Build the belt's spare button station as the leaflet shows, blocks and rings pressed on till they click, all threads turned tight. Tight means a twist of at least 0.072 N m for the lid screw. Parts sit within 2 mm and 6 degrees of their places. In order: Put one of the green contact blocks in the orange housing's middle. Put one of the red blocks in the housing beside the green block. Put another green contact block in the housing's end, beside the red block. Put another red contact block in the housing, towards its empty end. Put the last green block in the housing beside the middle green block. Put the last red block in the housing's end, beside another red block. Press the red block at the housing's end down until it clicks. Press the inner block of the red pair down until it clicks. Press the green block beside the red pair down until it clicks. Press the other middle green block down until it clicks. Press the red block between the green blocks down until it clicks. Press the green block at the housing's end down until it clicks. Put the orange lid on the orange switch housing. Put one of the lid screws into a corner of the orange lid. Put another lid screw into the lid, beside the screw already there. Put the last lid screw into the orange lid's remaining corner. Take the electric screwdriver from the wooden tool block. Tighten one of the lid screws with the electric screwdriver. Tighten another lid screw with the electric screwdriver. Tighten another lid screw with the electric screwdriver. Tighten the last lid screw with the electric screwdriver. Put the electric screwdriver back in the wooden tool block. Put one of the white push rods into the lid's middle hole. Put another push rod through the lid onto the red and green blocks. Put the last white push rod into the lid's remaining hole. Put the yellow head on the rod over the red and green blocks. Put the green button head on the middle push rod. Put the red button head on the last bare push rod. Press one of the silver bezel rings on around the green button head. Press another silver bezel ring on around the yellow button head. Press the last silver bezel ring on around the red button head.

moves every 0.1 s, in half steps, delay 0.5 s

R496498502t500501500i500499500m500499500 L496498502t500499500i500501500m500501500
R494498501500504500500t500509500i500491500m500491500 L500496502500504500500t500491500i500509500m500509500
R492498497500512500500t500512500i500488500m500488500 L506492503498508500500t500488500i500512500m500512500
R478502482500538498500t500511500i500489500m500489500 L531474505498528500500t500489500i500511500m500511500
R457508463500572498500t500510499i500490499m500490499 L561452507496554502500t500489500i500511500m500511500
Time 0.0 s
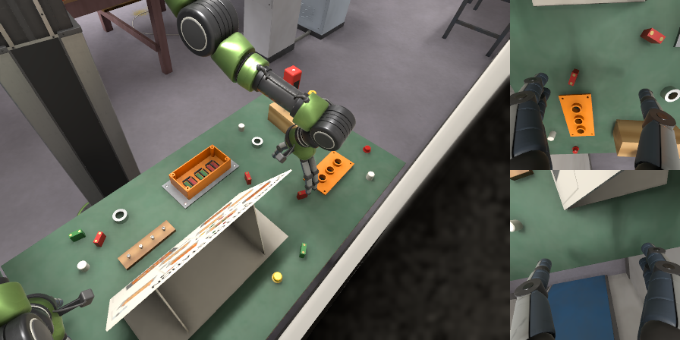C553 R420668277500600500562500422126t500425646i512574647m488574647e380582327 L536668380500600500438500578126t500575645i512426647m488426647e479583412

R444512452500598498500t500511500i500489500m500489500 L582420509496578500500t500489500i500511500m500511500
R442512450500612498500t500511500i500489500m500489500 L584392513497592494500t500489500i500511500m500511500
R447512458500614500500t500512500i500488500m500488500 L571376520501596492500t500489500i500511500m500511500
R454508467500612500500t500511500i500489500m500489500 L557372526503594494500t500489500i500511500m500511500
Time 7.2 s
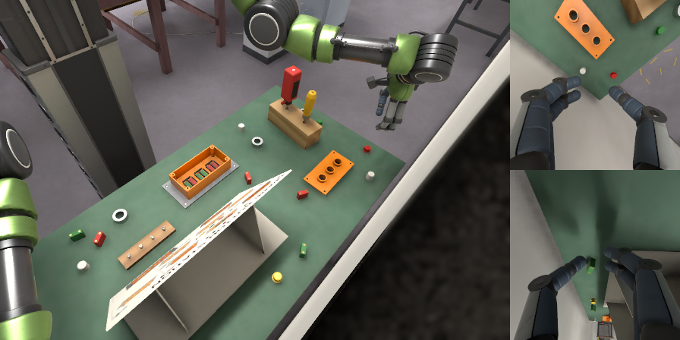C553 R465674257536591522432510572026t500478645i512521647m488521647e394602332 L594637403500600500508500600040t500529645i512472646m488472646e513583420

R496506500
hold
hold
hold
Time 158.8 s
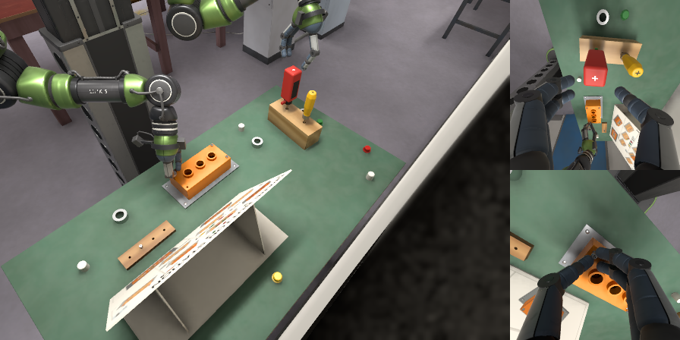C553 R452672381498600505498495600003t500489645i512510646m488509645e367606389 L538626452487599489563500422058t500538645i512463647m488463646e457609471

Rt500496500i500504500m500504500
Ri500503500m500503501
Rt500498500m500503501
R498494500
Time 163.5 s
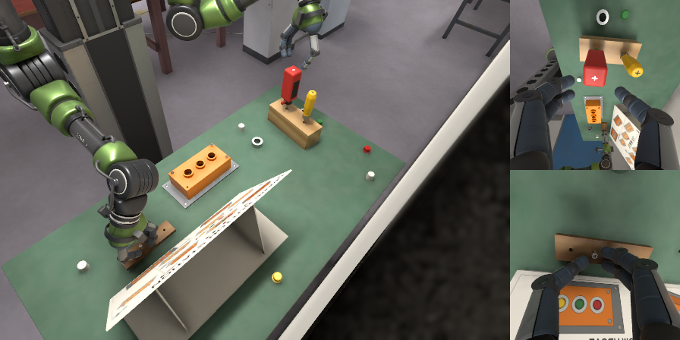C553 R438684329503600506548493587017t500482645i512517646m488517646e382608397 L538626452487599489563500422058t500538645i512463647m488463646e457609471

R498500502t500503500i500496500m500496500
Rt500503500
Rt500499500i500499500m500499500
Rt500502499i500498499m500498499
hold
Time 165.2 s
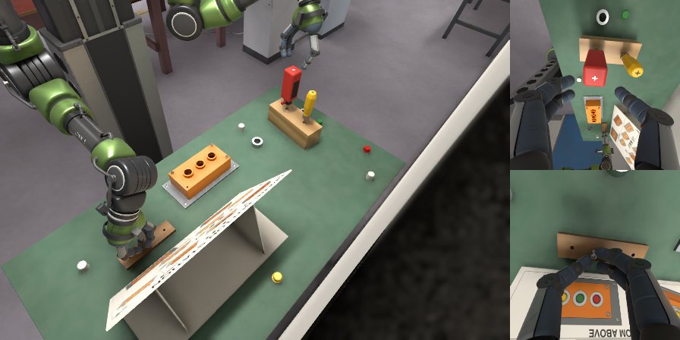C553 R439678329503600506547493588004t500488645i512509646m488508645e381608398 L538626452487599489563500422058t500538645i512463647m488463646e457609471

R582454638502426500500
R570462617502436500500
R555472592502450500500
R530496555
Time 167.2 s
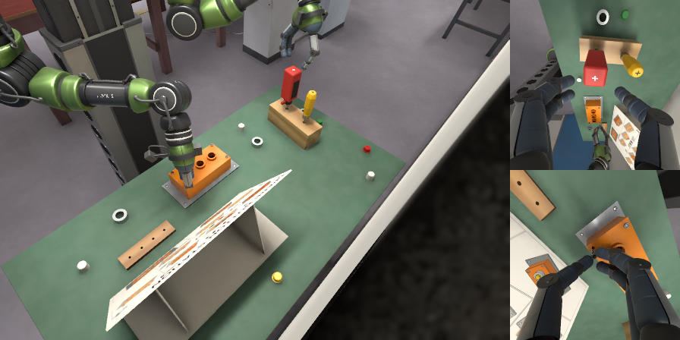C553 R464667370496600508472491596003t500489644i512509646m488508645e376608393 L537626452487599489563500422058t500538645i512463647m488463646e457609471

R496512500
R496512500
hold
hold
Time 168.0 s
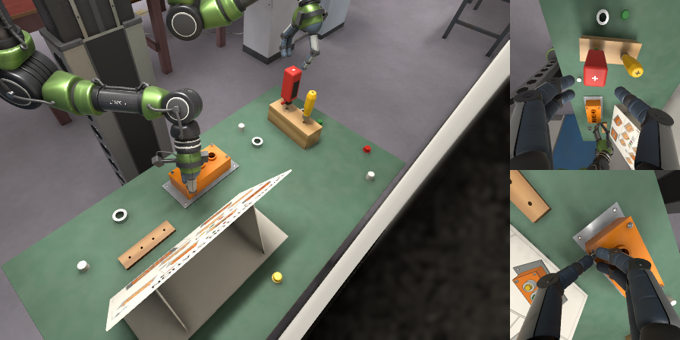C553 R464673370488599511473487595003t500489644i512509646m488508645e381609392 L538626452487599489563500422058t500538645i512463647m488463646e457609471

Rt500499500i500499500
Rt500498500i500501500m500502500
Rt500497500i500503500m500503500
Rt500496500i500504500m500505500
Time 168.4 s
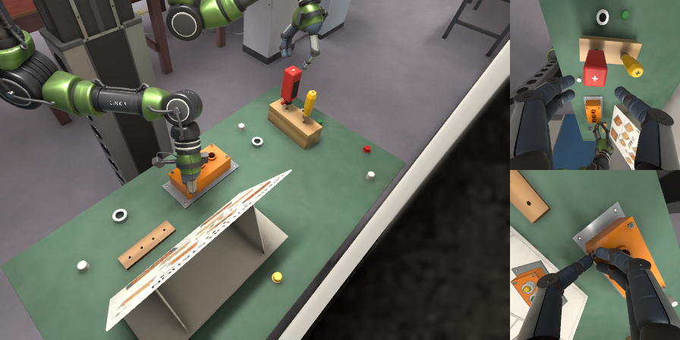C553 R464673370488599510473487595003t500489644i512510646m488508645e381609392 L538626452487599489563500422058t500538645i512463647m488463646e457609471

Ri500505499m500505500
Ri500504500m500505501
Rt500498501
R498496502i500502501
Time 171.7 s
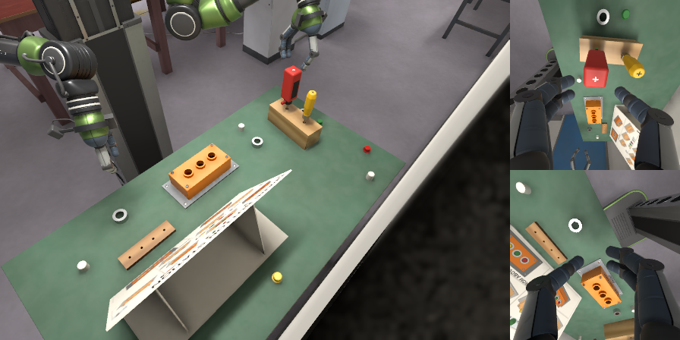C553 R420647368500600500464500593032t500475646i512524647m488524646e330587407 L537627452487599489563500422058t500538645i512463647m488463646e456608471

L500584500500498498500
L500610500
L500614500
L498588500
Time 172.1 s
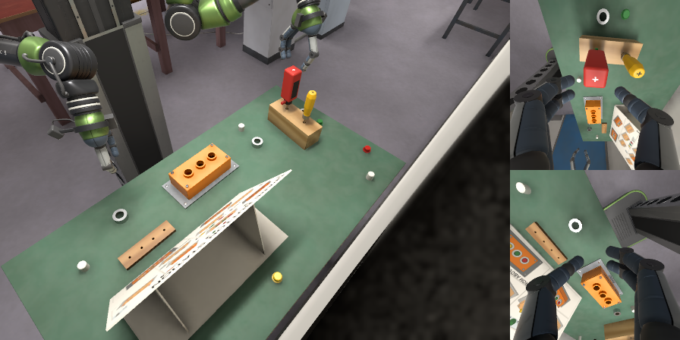C553 R420647368500600500464500593032t500475646i512524647m488524646e330587407 L537629452487598488563499423058t500538645i512463647m488463646e455608471

L500554500
L500524500
hold
hold
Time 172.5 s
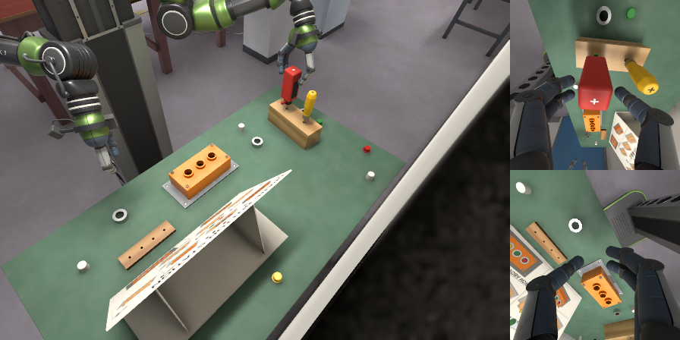C553 R420647368500600500464500593032t500475646i512524647m488524646e330587407 L537645452487598488564499423058t500538645i512463647m488463646e449608471

hold
Lt500495500i500505500m500505500
hold
Lt500495500i500505500m500505500
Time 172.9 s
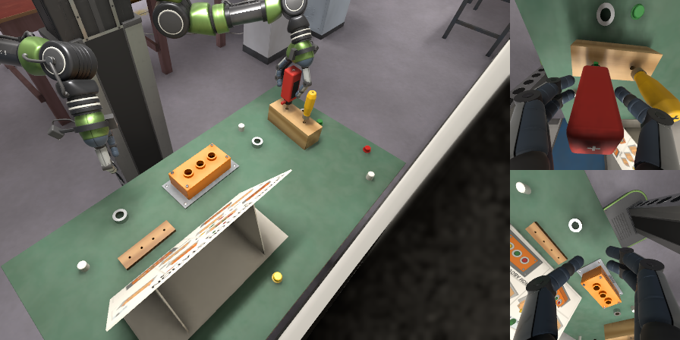C553 R420647368500600500464500593032t500475646i512524647m488524646e330587407 L537652452488599488564499423058t500538645i512463647m488463646e448607471

Lt500495500i500505500m500505500
Lt500495500i500505500m500505500
Lt500495500i500505500m500505500
Lt500495500i500505500m500505500
Lt500495500i500505500m500505500
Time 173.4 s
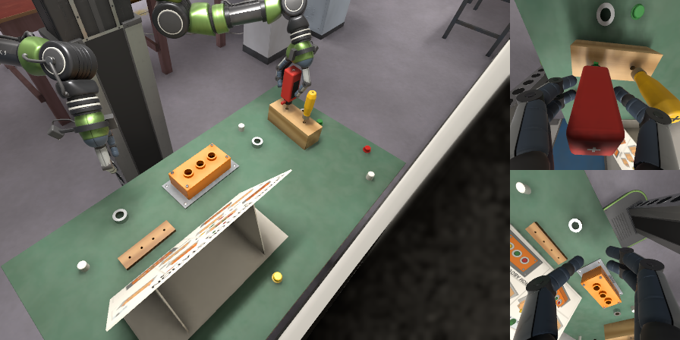C553 R420647368500600500464500593032t500475646i512524647m488524646e330587407 L537652452488599488564499423049t500534645i512467647m488467647e447607471

Lt500494499i500505499m500505499
Lt500479492i500516495m500515495
Lt500467484i500526490m500526490
Lt500464482i500529489m500529489
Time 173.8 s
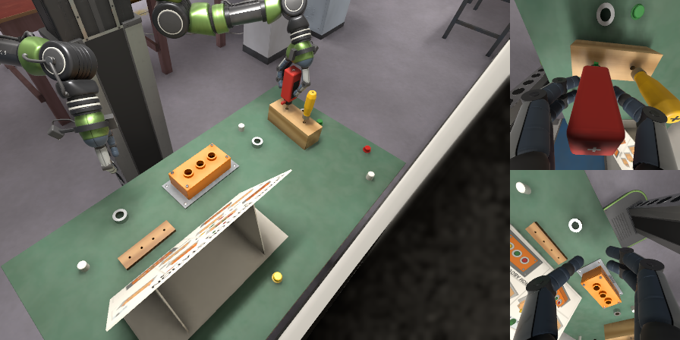C553 R420647368500600500464500593032t500475646i512524647m488524646e330587407 L537652452488599488564499423039t500528646i512472647m488472647e447607471

Li500531488m500530488
hold
hold
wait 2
L502496500
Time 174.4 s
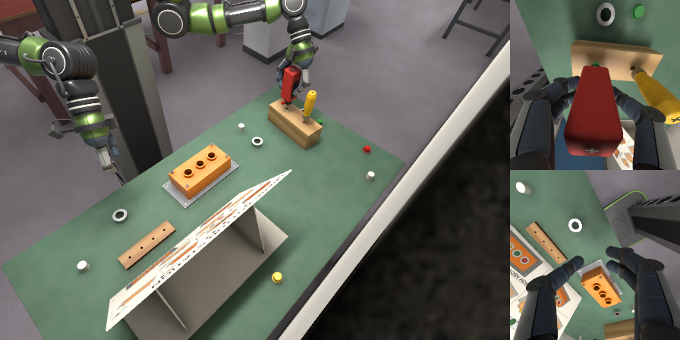C553 R420647368500600500464500593032t500475646i512524647m488524646e330587407 L537652452487599489564499423035t500525644i512473647m488473646e447607471

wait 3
L500488500
L500472500
L500430500
L500390500
L498380500
L494400497500504500500
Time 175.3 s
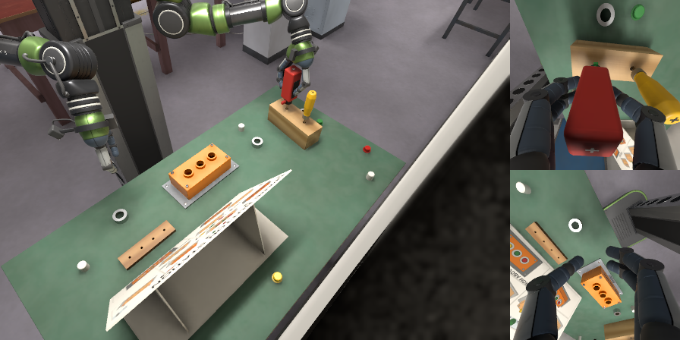C553 R420647368500600500464500593032t500475646i512524647m488524646e330587407 L537651452487599489564499423035t500525644i512473647m488473646e448607471

L474444483502518500500
L449480462502536502500
R498500500 L412500434505566506500
L383500411505592507500
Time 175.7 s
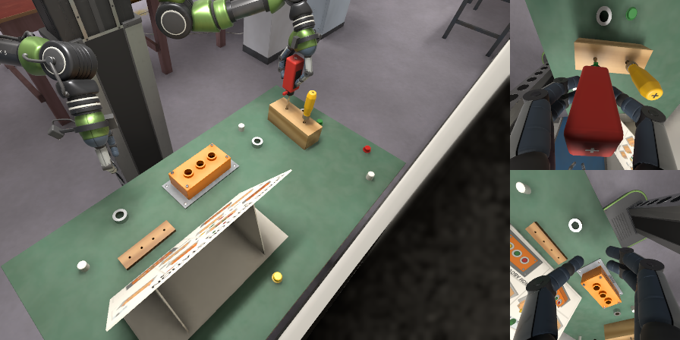C553 R420647368500600500464500593032t500475646i512524647m488524646e330587407 L538637452488599489564499423035t500525644i512473647m488473646e451608471

L368500400505604509500
L364500401503602508500
L364502405499586506500
L363504411494570505500
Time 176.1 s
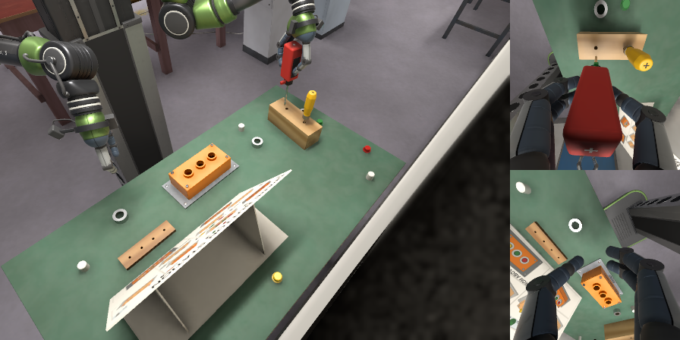C553 R420647368500600500464500593032t500475646i512524647m488524646e330587407 L530630446485599493548501412035t500525644i512473647m488473646e450608473

L361504411492564501500
L361504411490564499500
L374500418492562499500
L393498430494556501500
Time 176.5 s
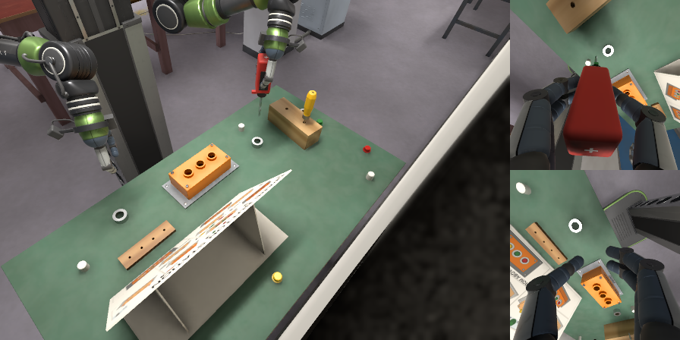C553 R420648368500600500464500593032t500475646i512524647m488524646e330587407 L507631429481598506491505401035t500525644i512473647m488473646e448607480

L434504455496538502500
L471514479496518502500
hold
hold
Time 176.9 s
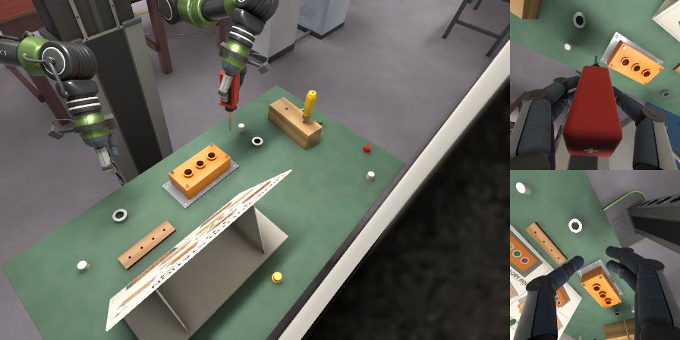C553 R420647368500600500464500593032t500475646i512524647m488524646e330587407 L484632414485598510454502411035t500525644i512473647m488473646e451606488

hold
hold
hold
hold
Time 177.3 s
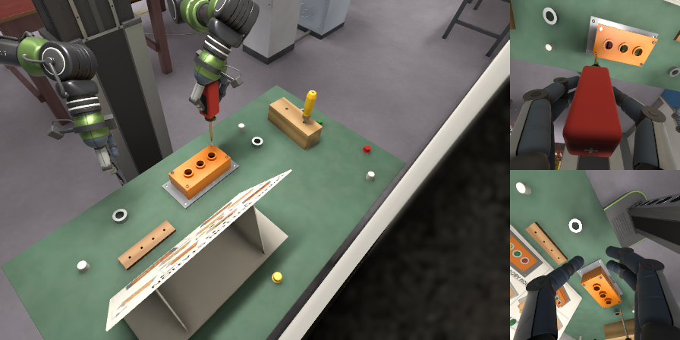C553 R420648368500600500464500593032t500475646i512524647m488524646e330587407 L476634408486598510440500420035t500525644i512473647m488473646e455607488

hold
hold
L500498502
L500500502
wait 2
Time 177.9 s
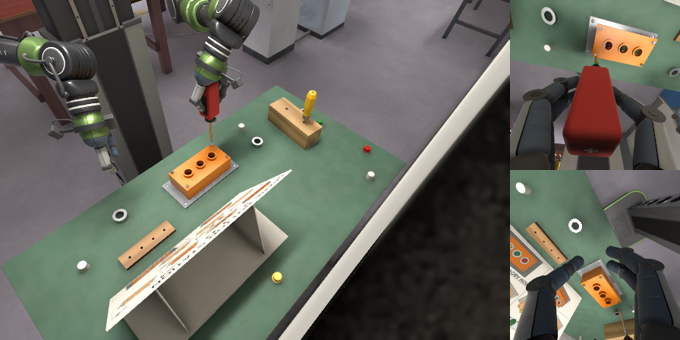C553 R420648368500600500464500593032t500475646i512524647m488524646e330587407 L476634409486598510441499420035t500525644i512473647m488473646e455607488

hold
L498508502502500498500
L496516504504500498500
L496522504
L498518502
L498512500
L500504500
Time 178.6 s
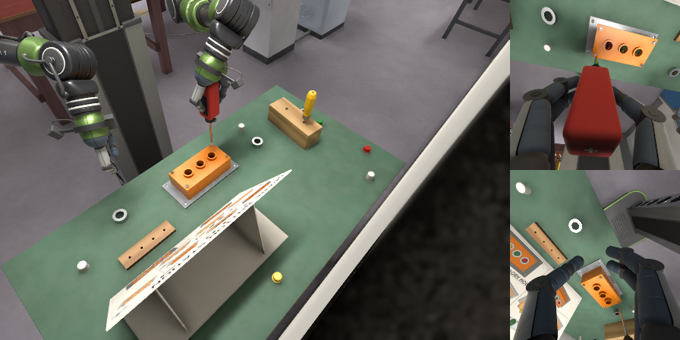C553 R420648368500600500464500593032t500475646i512524647m488524646e330587407 L476634409486598510441499420035t500525644i512473647m488473646e455607489

Lt500467484i500531487
hold
hold
L500504500
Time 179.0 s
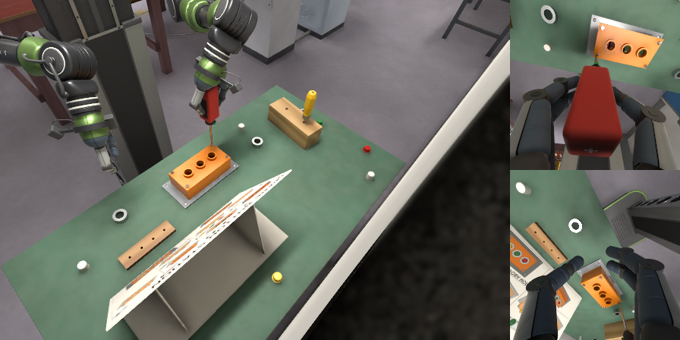C553 R420648368500600500464500593032t500475646i512524647m488524646e330587407 L476638409487598512441501420035t500525644i512473647m488473646e455607490

L500508500
hold
L500508502
hold
L500510502
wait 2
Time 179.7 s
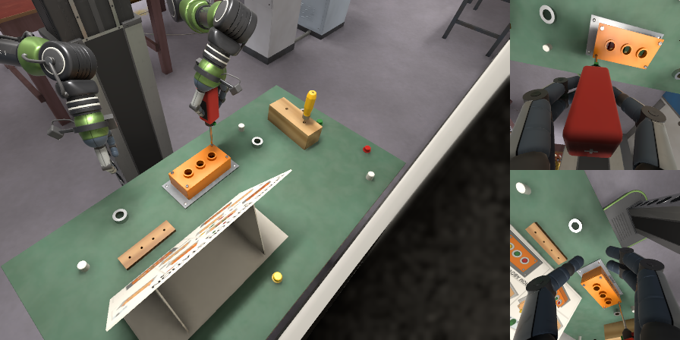C553 R420647368500600500464500593032t500475646i512524647m488524646e330587407 L476638409487598511441501420035t500525644i512473646m488473646e455606490

hold
L500510502
hold
hold
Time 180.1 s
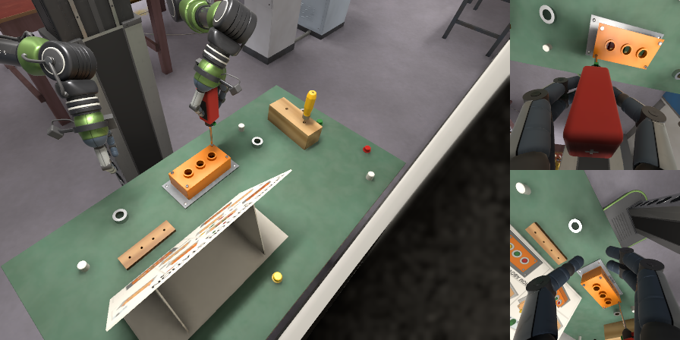C553 R420648368500600500464500593032t500475646i512524647m488524646e330587407 L476638409487598511441501420035t500525644i512473646m488473646e455606490

L502510502
hold
L500510502
L500510502
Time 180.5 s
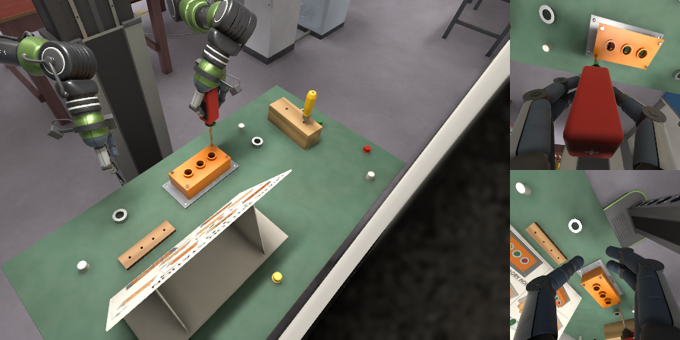C553 R420648368500600500464500593032t500475646i512524647m488524646e330587407 L476639409487598511441501420035t500526644i512473646m488473646e455606490

L500512502
hold
hold
hold
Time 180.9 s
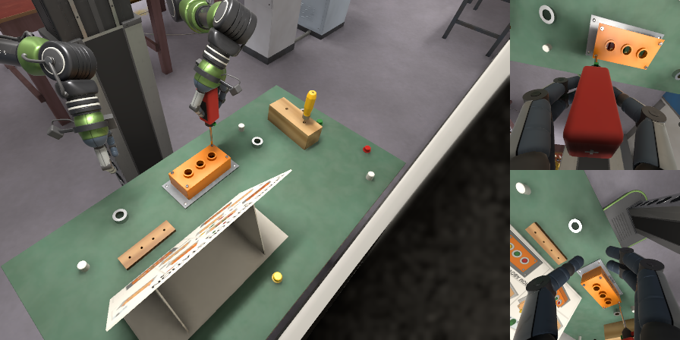C553 R420648368500600500464500593032t500475646i512524647m488524646e330587407 L476639409487598511441501420035t500526644i512473646m488473646e454606490

hold
L500512502
hold
hold
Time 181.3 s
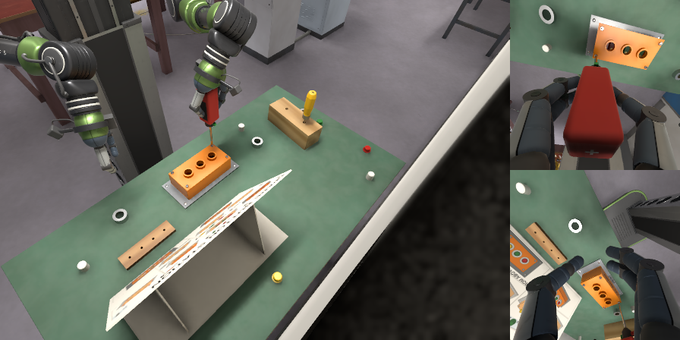C553 R420647368500600500464500593032t500475646i512524647m488524646e330587407 L476639409487598511441501420035t500526644i512473646m488473646e454606490

hold
L500512502
hold
hold
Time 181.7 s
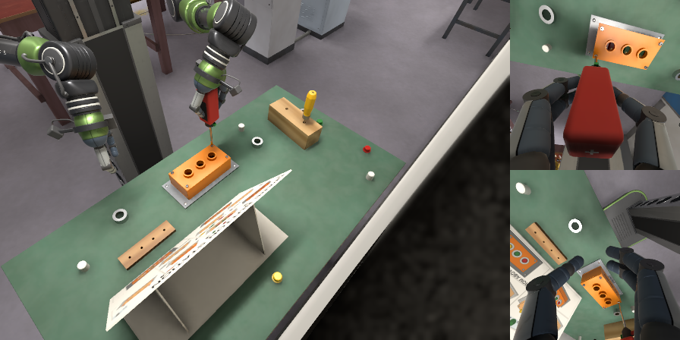C553 R420647368500600500464500593032t500475646i512524647m488524646e330587407 L476639409487598511441501420035t500526644i512473646m488473646e454606490

hold
Lt500467486i500532487
hold
hold
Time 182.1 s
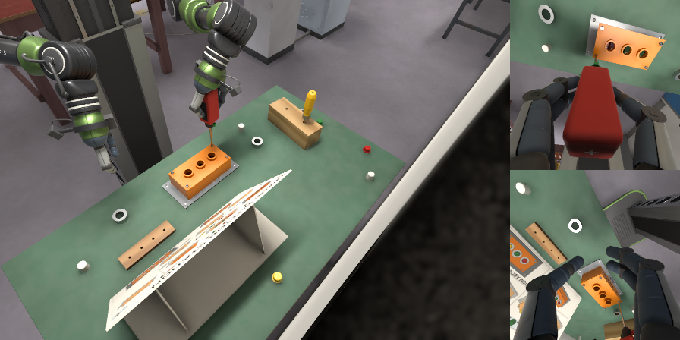C553 R420647368500600500464500593032t500475646i512524647m488524646e330587407 L475639409487598511441501419035t500525644i512473646m488474646e454606490

hold
L502504500500502500500
L502498500500500500500
L502490502500494500500
L500478502500490500500
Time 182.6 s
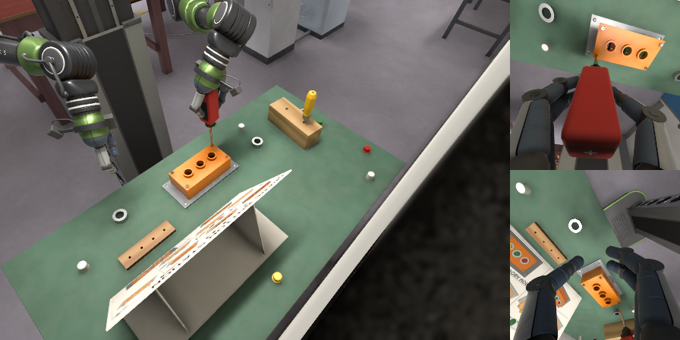C553 R420647368500600500464500593032t500475646i512524647m488524646e330587407 L475639409487598511442501419035t500525644i512473646m488473646e454606490

L502464500500494500500
L507452493
L529468473500494498500
L553484450500480500500
L567492436500468500500
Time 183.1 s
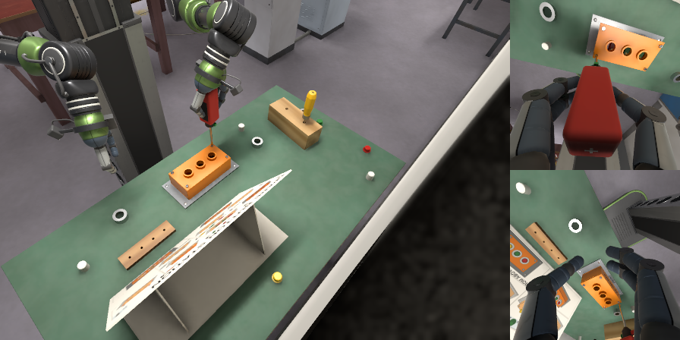C553 R420648368500600500464500593032t500475646i512524647m488524646e330587407 L476639409486598511445501416035t500526644i512474646m488474646e454606491

L567492438500464500500
L544500461
L517510488
L498512504
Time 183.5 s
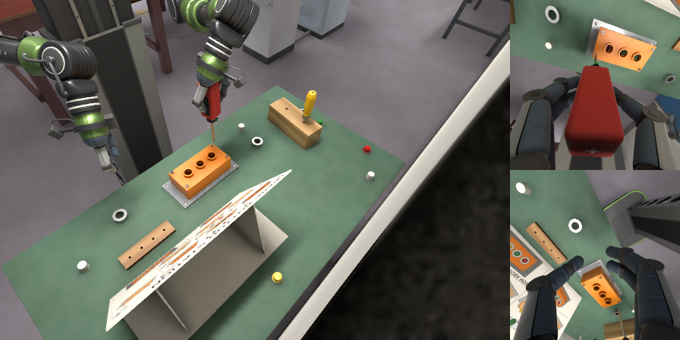C553 R420647368500600500464500593032t500475646i512524647m488524646e330587407 L480633405486599510450502414035t500526644i512474646m488474646e457608485

hold
hold
hold
hold
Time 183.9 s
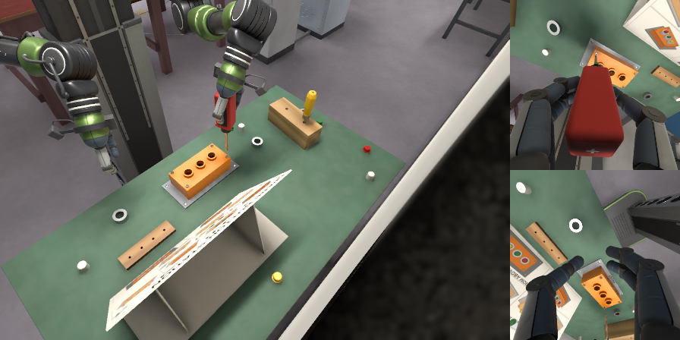C553 R420648368500600500464500593032t500475646i512524647m488524646e330587407 L488633397484598508464502407035t500526644i512474646m488474646e461609477

hold
hold
hold
L500506502
